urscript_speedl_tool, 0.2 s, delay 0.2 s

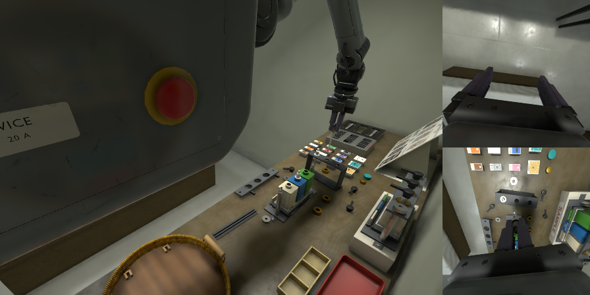R 438 356 748, 0 100 0, 80 0 -61, 12. L -461 369 594, 0 100 0, -77 0 -64, 94. Base. Camera 1423, -1 51 86, 100 1 0

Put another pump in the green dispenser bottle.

speedl(in_tool([-0.212, -0.034, 0.006, 0.00, 0.03, 0.46]), a=5) # right
rq_move(254) # right
speedl(in_tool([0.000, 0.000, 0.000, 0.00, 0.00, 0.00]), a=5) # left
rq_move(0) # left
set_base([0.000, 0.000, 0.00])
